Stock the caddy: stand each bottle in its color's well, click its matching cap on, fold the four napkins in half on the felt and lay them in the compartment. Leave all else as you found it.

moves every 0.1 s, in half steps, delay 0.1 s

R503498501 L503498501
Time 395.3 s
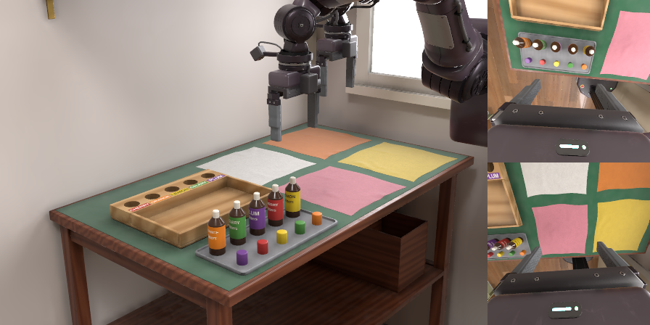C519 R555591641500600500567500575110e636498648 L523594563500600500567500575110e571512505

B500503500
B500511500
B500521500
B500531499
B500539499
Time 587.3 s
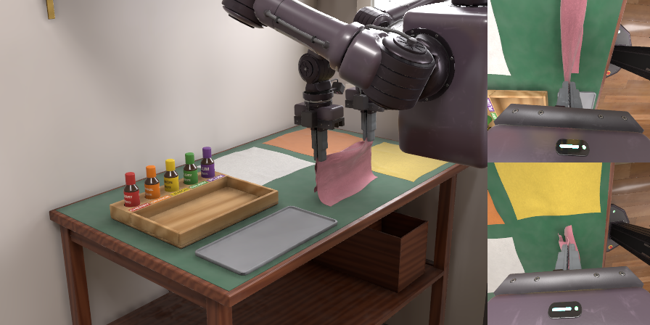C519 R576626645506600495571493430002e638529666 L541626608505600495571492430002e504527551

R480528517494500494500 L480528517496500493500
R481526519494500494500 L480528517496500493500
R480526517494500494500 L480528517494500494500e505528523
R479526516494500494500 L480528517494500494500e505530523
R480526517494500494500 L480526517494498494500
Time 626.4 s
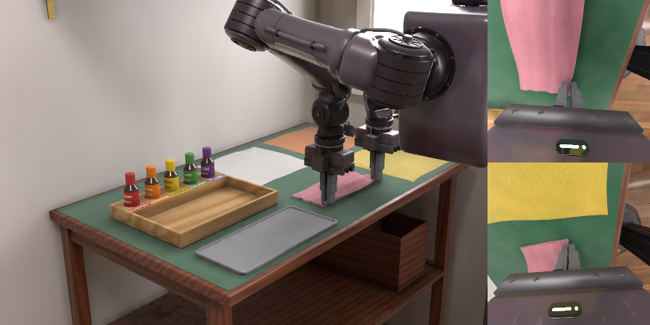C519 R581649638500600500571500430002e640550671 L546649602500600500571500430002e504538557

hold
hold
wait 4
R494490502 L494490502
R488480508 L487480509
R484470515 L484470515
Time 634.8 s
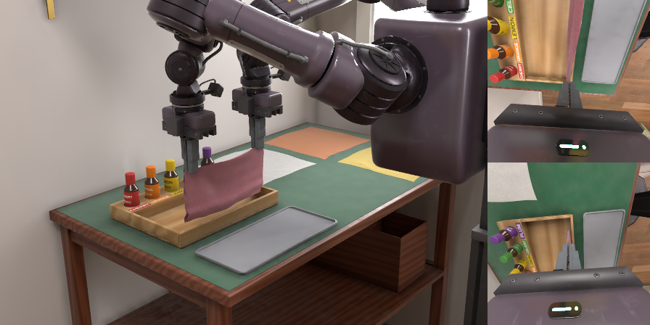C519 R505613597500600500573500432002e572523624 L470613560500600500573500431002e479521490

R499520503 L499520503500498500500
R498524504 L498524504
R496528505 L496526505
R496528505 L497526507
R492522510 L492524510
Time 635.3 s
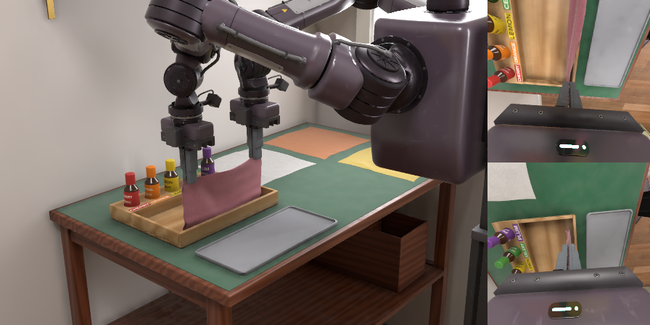C519 R503620598500600500573500432002e569527624 L469620562500600500573500432002e478524493

R489518516 L486518516
R484518520 L485516517e491522523
R483518518 L485516517
R484518515 L484520515
R486520516 L486520516
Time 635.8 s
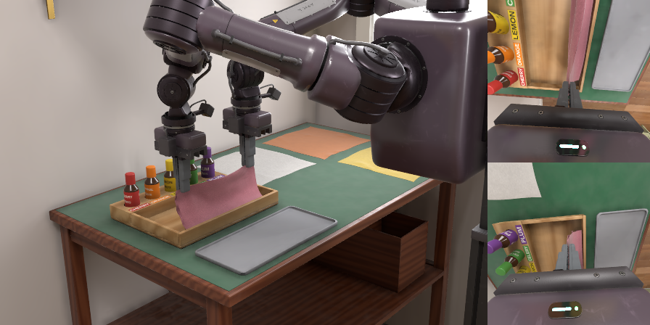C519 R498626603500600500573500432002e566530623 L464626566500600500573500432002e476528498

R488522515 L486520516
R488522515 L486520516
R486520516 L486520516e494524520
R486520516 L486520516e492532517
R487522513 L487522513
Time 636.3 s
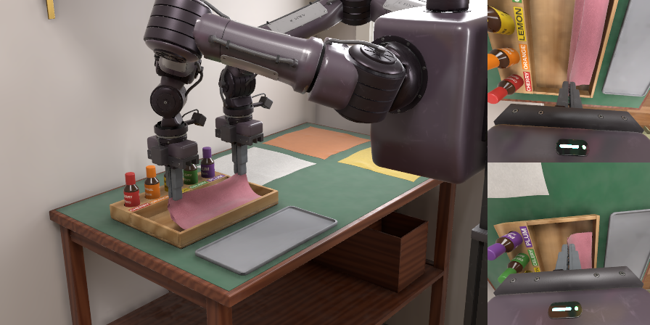C519 R493632608500600500573500432002e563535621 L459632571500600500573500432002e475534503

R487522513 L487522513
R488522515 L488520515
R488520515 L488522515
R488522515 L488522515
R488524515 L487522513
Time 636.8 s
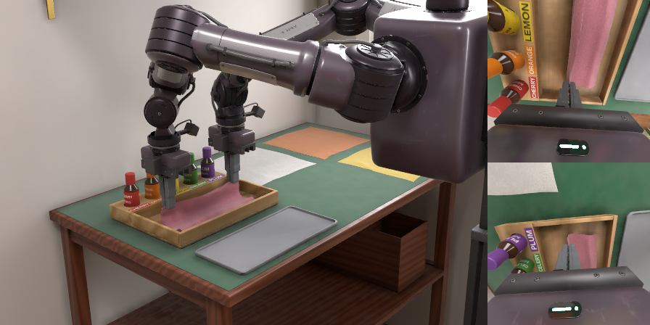C519 R489639612500600500573500431002e559540618 L455639575500600500573500432002e474538509

R490522514 L487522513
R490522514 L489522512e500532522
R490518511 L490518511
R494514509 L492514510
R495510508e490526488 L495508508
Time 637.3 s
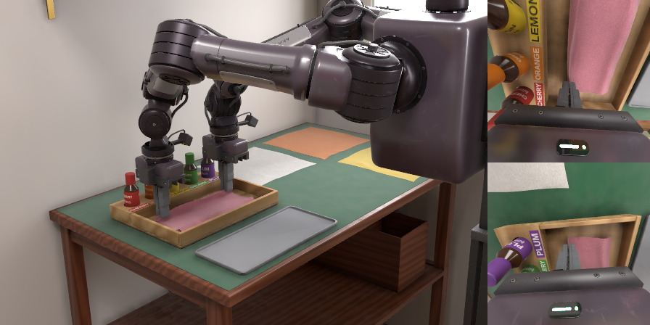C519 R485645615500600500573500432002e556546614 L451645579500600500573500432002e475544514

R499508506e491528494 L499508503
R504506502
L502504499
hold
R504498500
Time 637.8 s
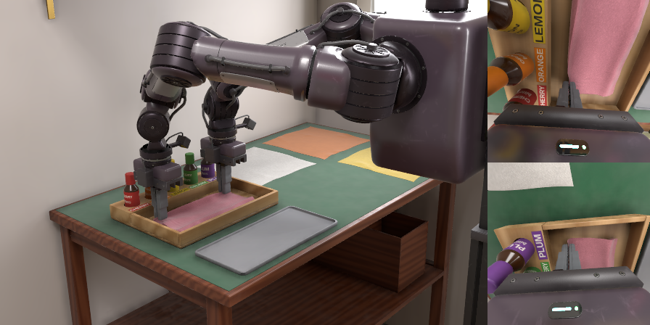C519 R484646616500600500573500432002e556549614 L450646579500600500573500432002e475545515

hold
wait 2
R504496500 L503496501
R503494501 L503494501
R504492502 L501492502
R502492503 L501492502
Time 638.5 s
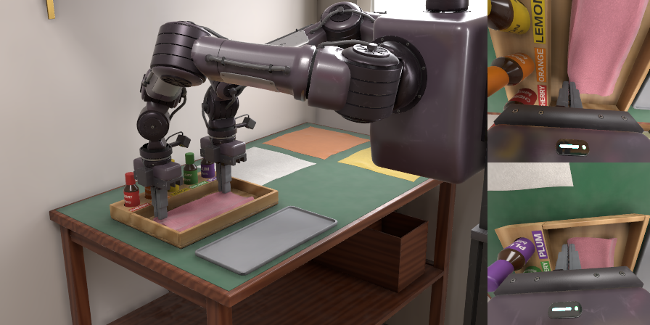C519 R484645616500600500573500432002e556548614 L450646579500600500573500432002e475544515

R502492503498498501500 L501490502
R504492502 L499490503
R504492502500500500500 L501492502
R503494501500500500518 L502494499500500500518
R503498501500500500500
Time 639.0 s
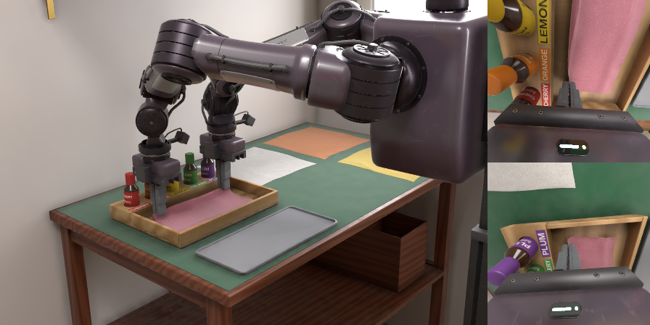C519 R484644617500600500573500432002e556548614 L450644580500600500573500432002e475543516

hold
hold
R506498498
hold
R504498500
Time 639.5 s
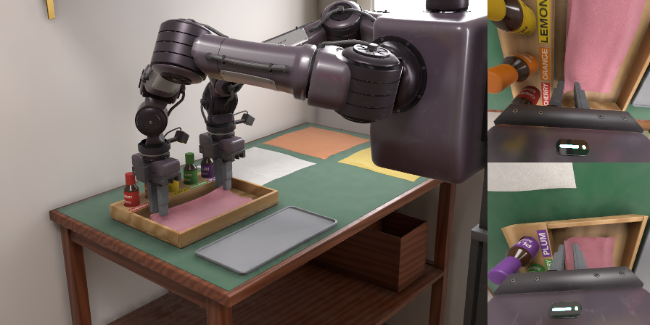C519 R484644617500600500573500432020e556548614 L449644580500600500573500432020e475543516

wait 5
R506498498
hold
hold
hold
R503492501500500500504 L503492501501500502504
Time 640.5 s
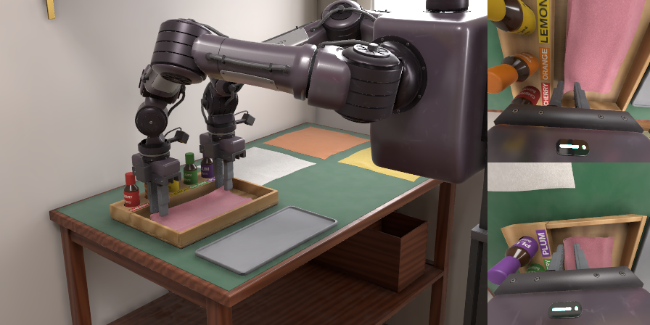C519 R484644617500600500573500432020e556548614 L450644580500600500573500432020e475543516

R503484501500500500510 L503484501501500502510
R503476501 L503476501
R503470501501500502515 L503470501500502500515
R504466500 L503466501
R507466500500502500500 L504466500500500500509
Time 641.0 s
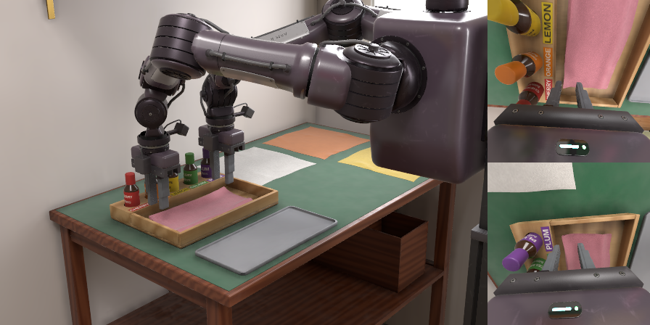C519 R484637617499600500573501432035e557543614 L449637580500600501573501431035e475540514

R508472497 L505470497
R508476497500500500503 L505476497
R506482498 L505482497
R506488498 L505488497
L504494500
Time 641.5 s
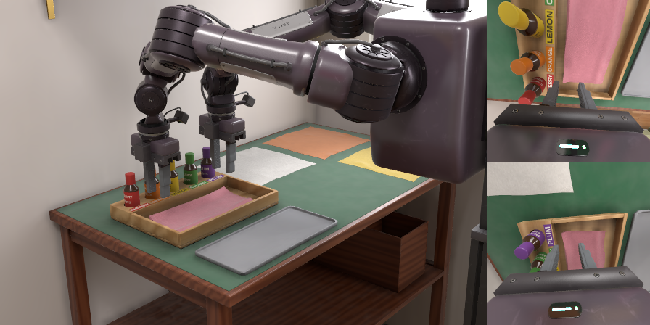C519 R484632616500600500573500432038e558540615 L450632579500600501573501432037e475538513

L503496501
R503498501
hold
hold
hold
R512500504500506500500 L514498503
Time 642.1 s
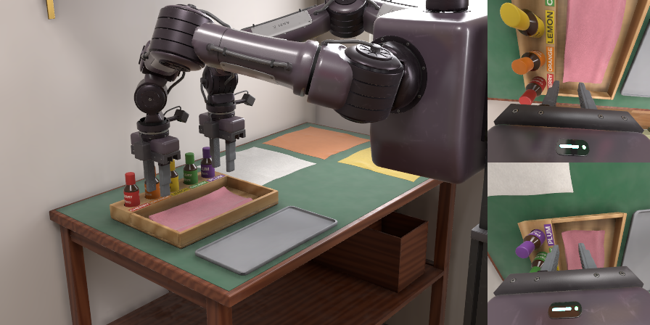C519 R484631616500600500573500432038e558540615 L450631580500600501573501432037e475537513

R522500512500514500500 L523498507
R529500519500522500500 L531498511
R532500525500528500500 L536498515
R537500524498532501500 L540498515
R539502527500532500500 L543500515
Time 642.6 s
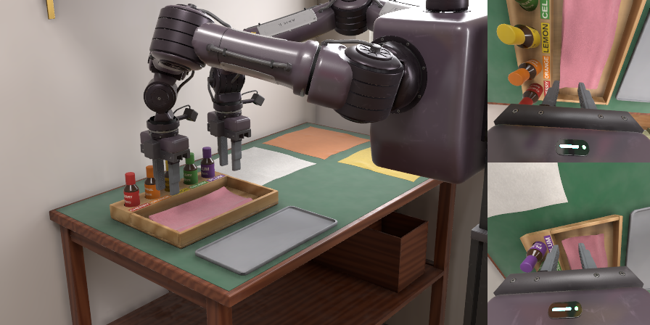C519 R490632621500600500559500419038e564539623 L457631583500600501573501432037e476538514

R539502527500532500500 L544498517500502500500
R539502527500532500504 L544498517e508496523
R537504529500534500500 L544498517
R535504530499534498510 L543498515
R533506529499532498500 L545498514
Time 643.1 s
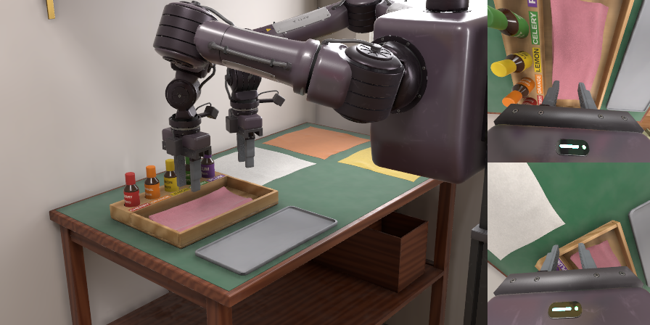C519 R500633629500600500530500405038e572540633 L468631587500600501572501431037e477537517

R531508530500532500519 L544498517
R529508531501534502500 L544500517
R528510532500534500509 L543500515
R527510531500532500500 L543498515500502500500
R527510531500532500510 L543498515
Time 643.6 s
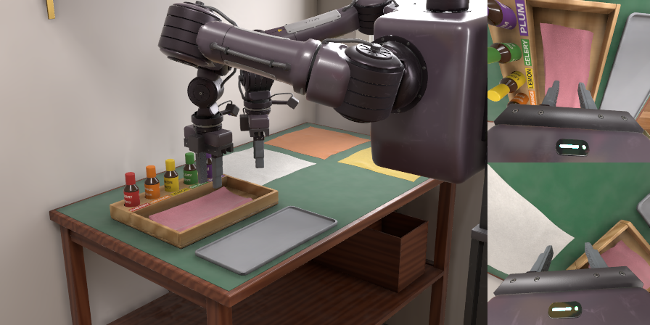C519 R507636638500600500498500400066e579543639 L480631592500600501572501431037e478537522

R527510531500534500500 L544498517
R526510533500534500509 L544498517
R527510531500532500500 L543498515
R527510531500532500509 L543500515
R525510532500534500500 L543500515e517496530
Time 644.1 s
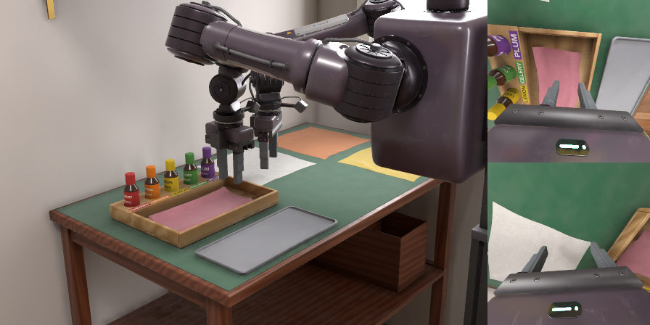C519 R514639647500600500467500406092e585547644 L492631597500600500572501430037e481538528

R525512532500534500509 L542498514497500499500
R525514529500532500500 L543496515e520492532
R525516529500532500504 L543498515e521488529
R521518525503528501500 L535498513e518492524
R515522519503522501500 L527500509e512502519
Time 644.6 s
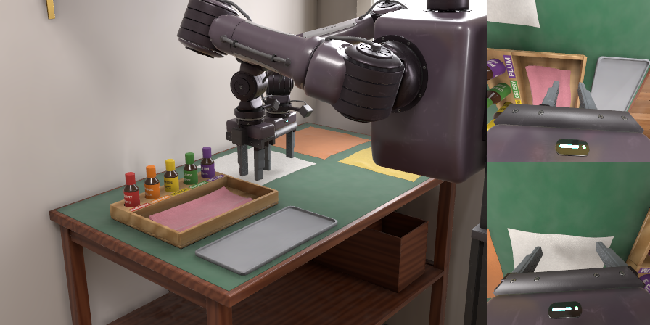C519 R521643656500600499438500421108e591550647 L503631602500600499572499430037e486535535

R509520511500516500500 L520500506502502499500e509502513
R507516507500512500500 L514500503e506502510
R504508502 L507498500
hold
R501498497
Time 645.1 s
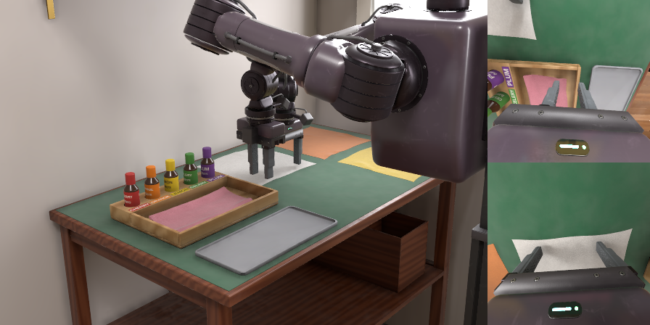C519 R523648659500600500430500429108e592553647 L507631604500600500571500430037e487535537

hold
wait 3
R498498494 L500498496
R497498495 L498498494
hold
hold
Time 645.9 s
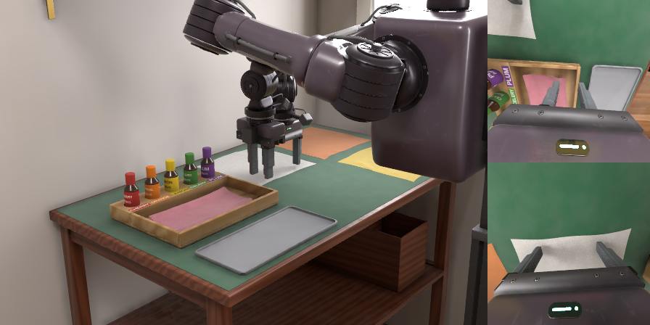C519 R522648659500600500430500429108e591553647 L507631603500600500571500430037e487535536

hold
R502500496
R502506496
R501508497
hold
R501498497
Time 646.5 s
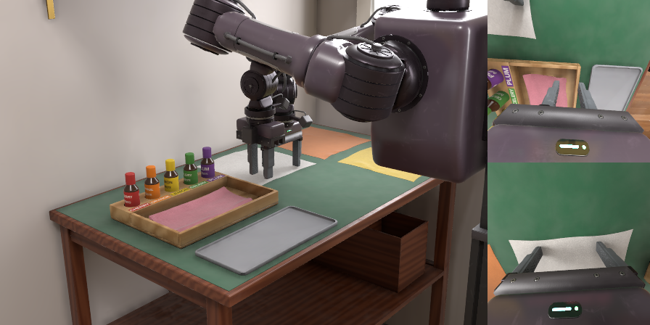C519 R522649659500600500430500429108e591553647 L507631603500600500571500430037e487535536

hold
R504500495
R510502489
R517500482
R525498477
R529500472
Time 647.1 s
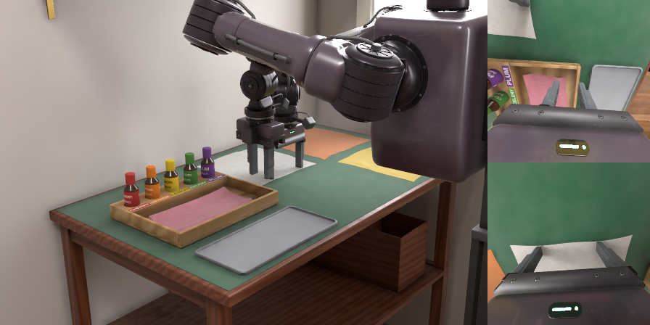C519 R525649656500600500430500429108e595553648 L507631603500600500571499430037e487535536

R533500467
R536500463
R536500463
R536500463
R536500463
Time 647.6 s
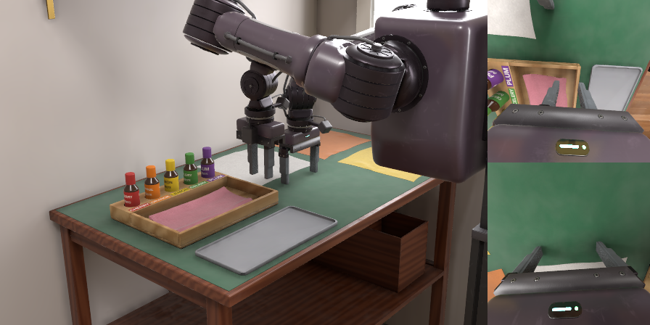C519 R535650646500600500430500429108e604554651 L507631603500600500571500430037e487535536

R536500460
R537500462
R536500463
R536500463
R536500463
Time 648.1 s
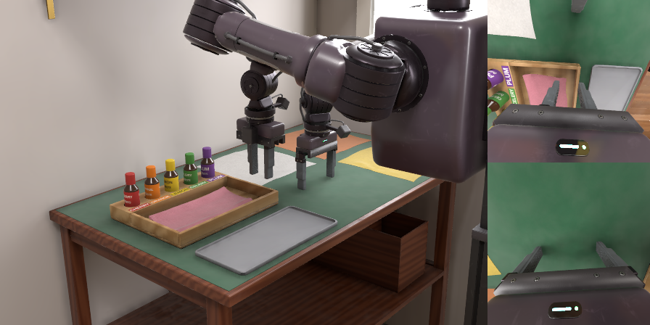C519 R545650637499600500430500428108e612554653 L507631603500600500571500430037e487535536

R537502462
R537502462
R537500462
R534500464
R532500468
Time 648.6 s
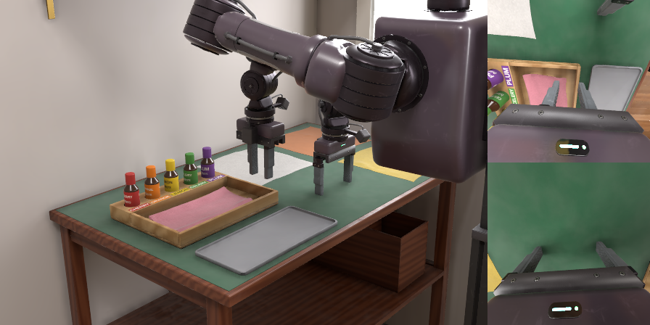C519 R555650627500600500430500429108e618555653 L507631603500600500571500430037e487535536

R523502473
R516502480
R514502484
hold
hold
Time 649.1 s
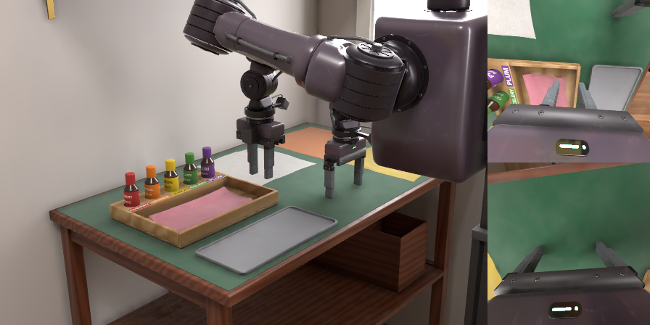C519 R558650623500600500430500428107e620556653 L507631603500600500571499430037e487535536

hold
R502500496
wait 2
R493490507e489488502
R480478517e486472500
R466474531e477474498
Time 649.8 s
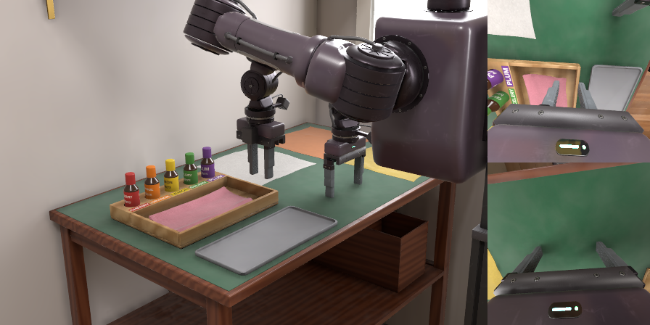C519 R557648625500600500430500429108e619553653 L507631603500600500571500430037e487535536

R456480540
R449488547499502498500
R445494552e454486494
R443498553e450478492
R443496553e451486491
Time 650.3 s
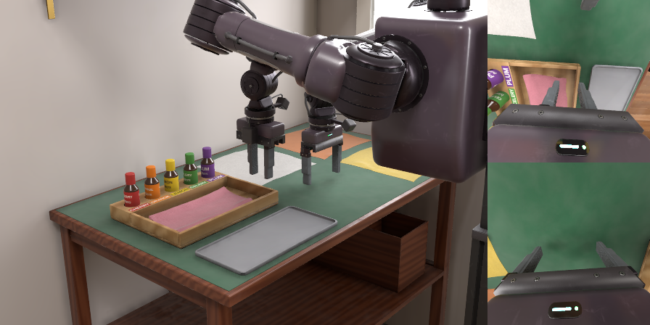C519 R543646639501600499429500429108e609548652 L507631603500600500571500430037e487535536

R443496553e448496488
R445498554
R443500553
R447500551
R454504543
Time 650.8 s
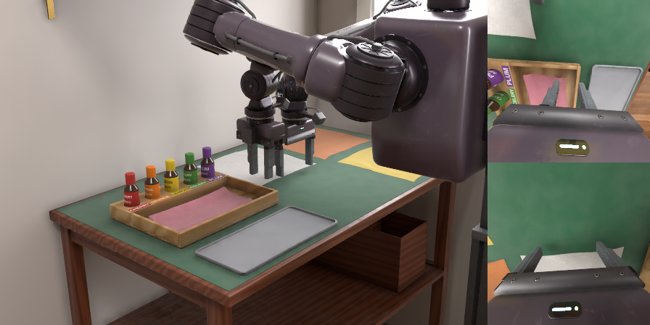C519 R527646654501600499429500429108e595549648 L507631603500600500571500430037e487535536

R464508533
R476512522
R487514513
R496508505
hold
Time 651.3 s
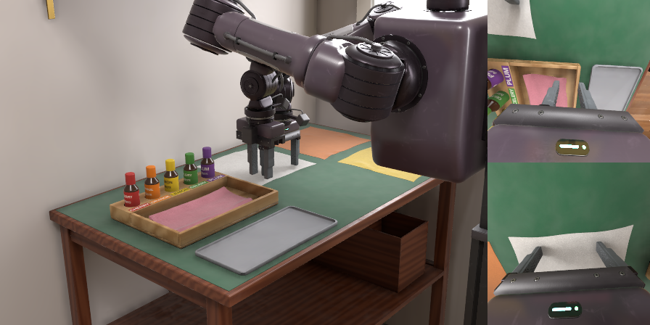C519 R521649660501600499430500429108e588551645 L507631603500600500571500430037e487535536

hold
R501498497501500502500
hold
R501500497
R501506497
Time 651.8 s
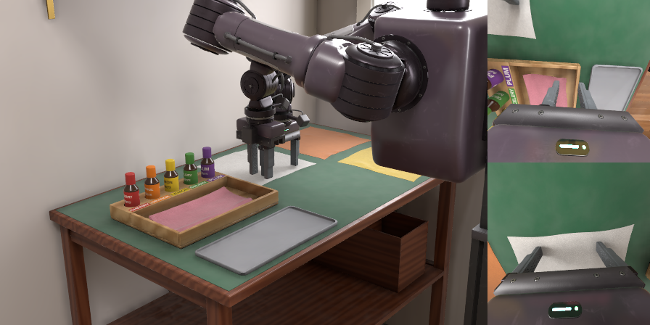C519 R521649660500600500429500429108e588551646 L507631603500600500571500430037e487535536

R501506497
hold
R503502498
hold
hold
R501504497
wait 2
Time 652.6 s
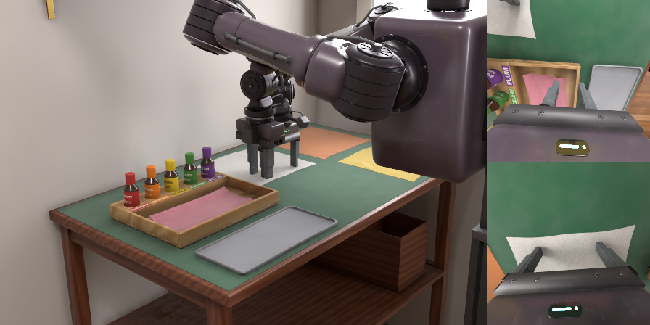C519 R521650660500600500429500429108e588552645 L507631603500600500571500430037e487535536

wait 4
R502502496
R506502494
R509504492
R510504489
R513502487
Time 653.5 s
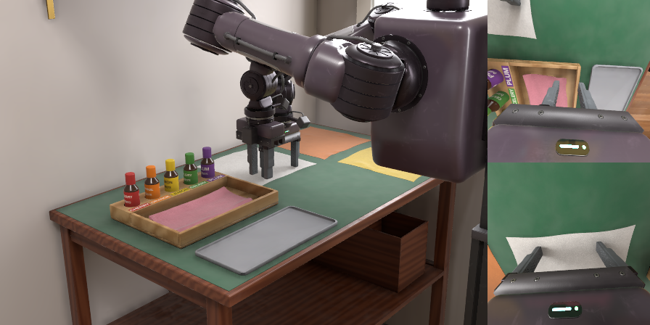C519 R521650660500600500430500429108e589552646 L507631603500600500571499430037e487535536

R515504486
R511504488
hold
hold
hold
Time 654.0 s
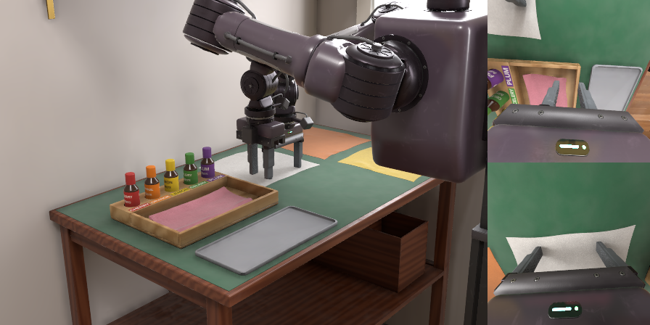C519 R523650658500600500430500429108e591551647 L507631603500600500571500430037e487535536

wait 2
R506504494
R511506491
R515506486
R519506481
R524506478
R529506472
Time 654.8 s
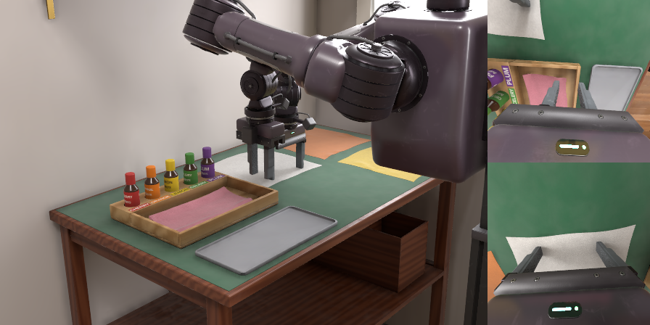C519 R525650656500600500430500429108e594551648 L507631603500600500571500430037e487535536

R533506470
R532506468
R532506468
R533504470
R533504470
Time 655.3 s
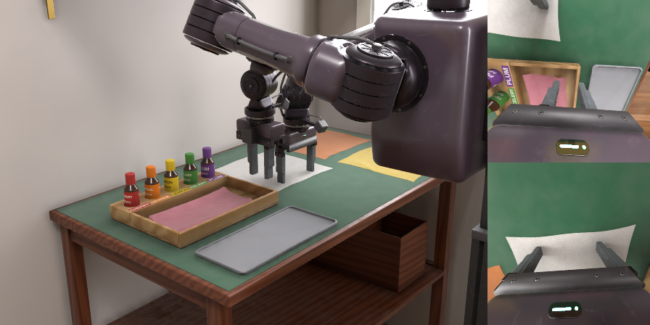C519 R532650649499600500430500429108e601551651 L507631603500600500571500430037e487535536

R531504471
R530504469
R530504469
R533504470
R533504470
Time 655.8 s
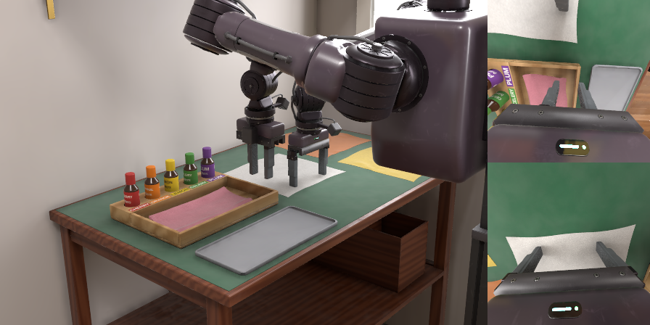C519 R540650642500600500430500429108e608551652 L507631603500600500571499430037e487535536

R530504469
R530504469
R530504469
R530504469
R530504469
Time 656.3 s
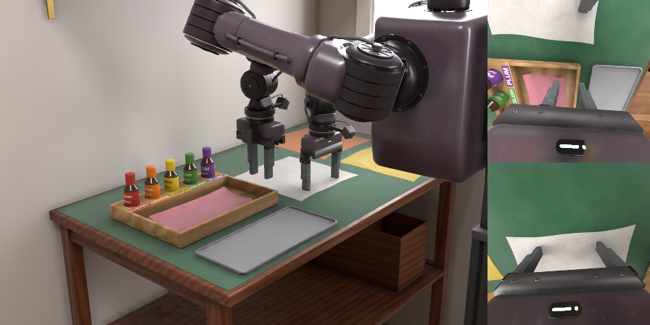C519 R547650634500600500430500429108e613552653 L507631603500600500571500430037e487535536

R531504471
R531504471
R530504469
R530504469
R526504474
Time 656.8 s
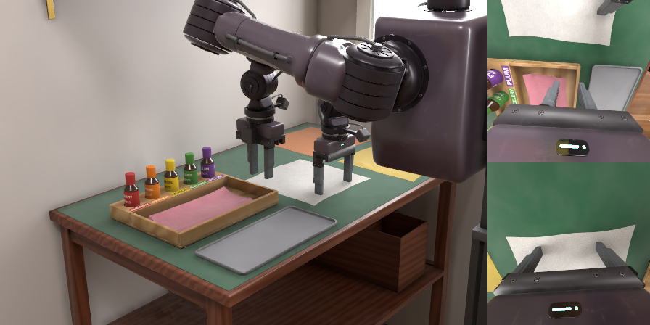C519 R554650627500600500430500429108e617552653 L507631603500600500571500430037e487535536

R522502479
R518504484
R510504489
hold
hold
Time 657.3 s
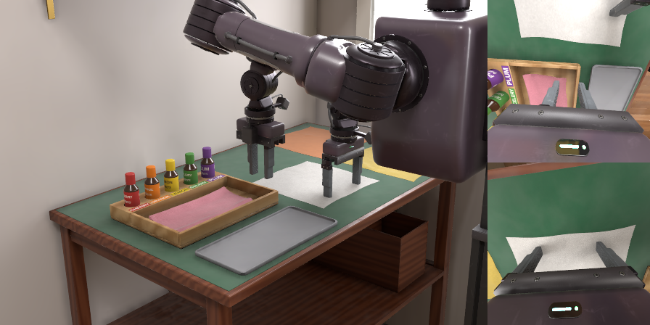C519 R557650624500600500430500429108e619553653 L507631603500600500571500430037e487535537

R506502494
hold
hold
hold
R502490499499498498500 L504500502
R504480502499492498495 L509500506
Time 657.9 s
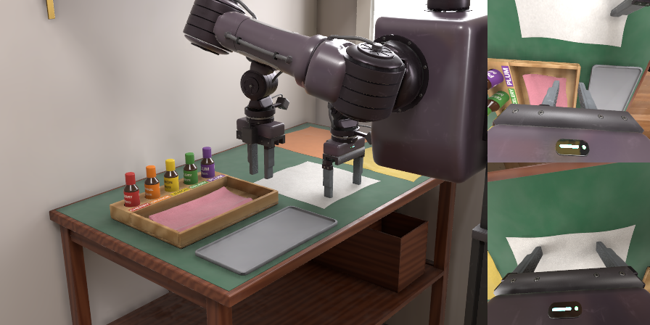C519 R558650624500600500430500429108e619553653 L507631603500600500571500430037e487535537

R502480511500484500500 L513500509
R503486519500476500489 L516502511
R502490525500468500500 L519502514
R502494525500466500491 L518502517
R502494525500466500500 L518502517
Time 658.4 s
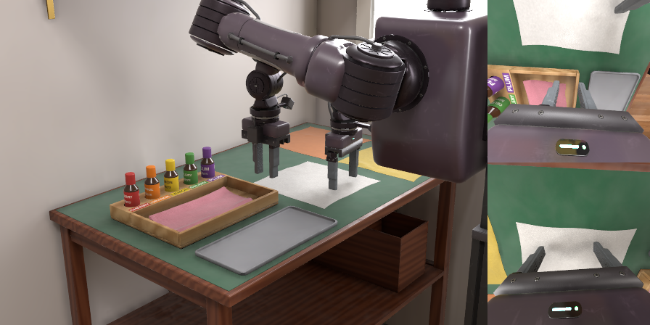C519 R558646629500600500447500415091e622550653 L511632607500600500571499430037e490537541

R503494527500466500494 L519502514501500502500
R502494525500466500500 L519502514
R503494524501466502493 L519502514
R503492527501466502500 L517502515
R502492525500466500493 L519502514
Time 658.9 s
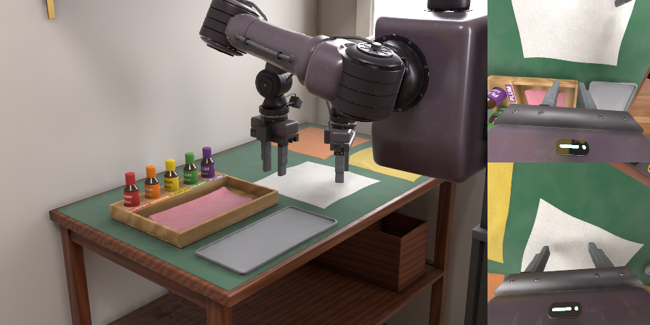C519 R559645637500600500478500402076e626549653 L516633612500600500571500430037e495538547

R502494525502466499500 L517502515
R503494527502466499494e499488498 L517502515
R504494526500466500500 L516506514
R502492525500466500494 L515508512e519506519
R502496522500466500500 L514514510e519504519
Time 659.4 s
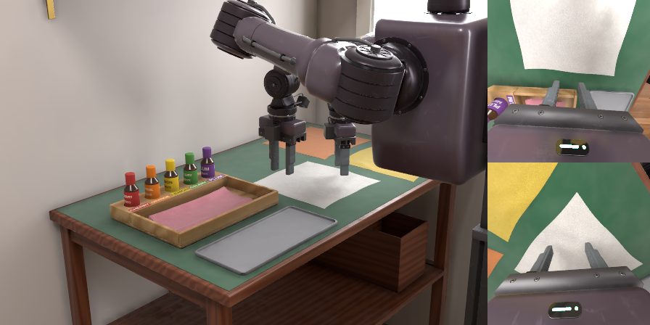C519 R560643645500600500511500401058e628547653 L521634617500600500571500430037e499540551

R501500521500466500494 L512520507e515514516
R501500521500466500500 L510522505
R501500521500466500495 L508520505
R503502519502466499500 L508520505
R503504519502466499495 L510522505
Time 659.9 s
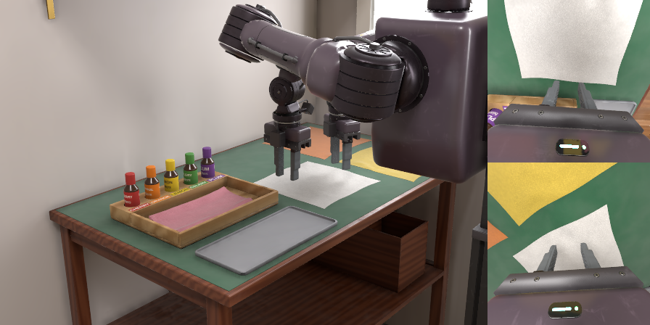C519 R560644651501600500543499410046e628546653 L524640620500600500571500430037e502543554

R502504518501466502500 L509522506
R500504519501466502496 L507522503
R501506516500470500500 L504518500
R502510511500478500500 L501514497
R500516504502488499500 L499512498500498500500
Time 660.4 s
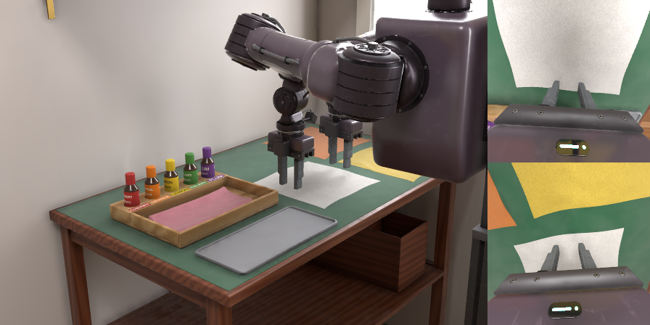C519 R560646657500600500569500427038e628546653 L525646622500600500571500430037e504547556

R500516500 L501508497
R501508497500500500500
hold
hold
hold
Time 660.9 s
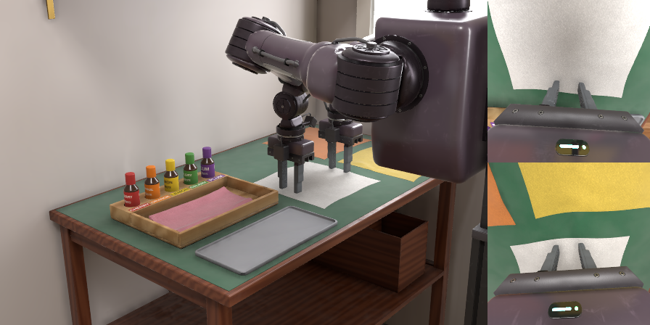C519 R560648657501600500571500430038e627547653 L525648622500600500572500430037e504548557

hold
R502502499 L499504498
R502508499 L499510498
R501508497 L501510497
L502502496
hold
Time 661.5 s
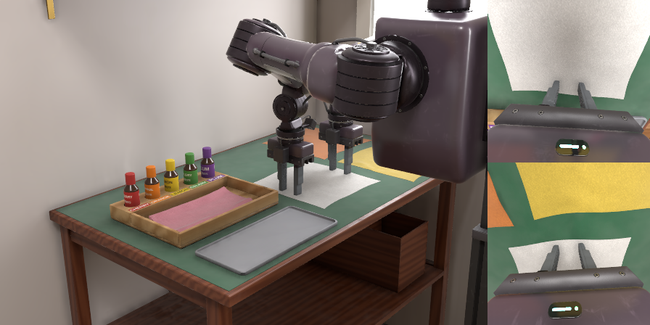C519 R561650657501600500571500430037e626547653 L525650622500600500572500430037e505549557

L500502496
L501506497
L501506497
R499502498 L501508497
hold
